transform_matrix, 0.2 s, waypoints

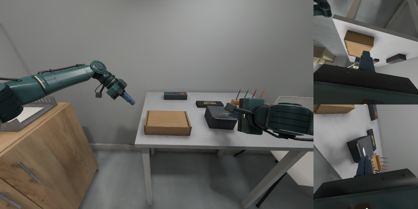R 536 -238 144, 84 4 -54, 54 0 84, 0. L 591 206 130, 8 -64 -76, 99 14 0, 0. Base. Camera 118 13 419, 84 12 -52, 15 -99 0
right matrix: -0.033 0.541 0.841 0.536 0.999 0.001 0.039 -0.238 0.021 0.841 -0.540 0.144; gripper: 0.000
left matrix: -0.107 0.991 0.085 0.591 0.755 0.136 -0.641 0.206 -0.647 -0.005 -0.763 0.130; gripper: 0.000
base: 0.000 0.000 0.000

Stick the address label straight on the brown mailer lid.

right matrix: -0.027 0.548 0.836 0.537 1.000 0.002 0.030 -0.177 0.015 0.837 -0.547 0.154
left matrix: -0.107 0.991 0.085 0.592 0.755 0.136 -0.641 0.206 -0.647 -0.004 -0.763 0.130
base: -0.001 0.000 0.000
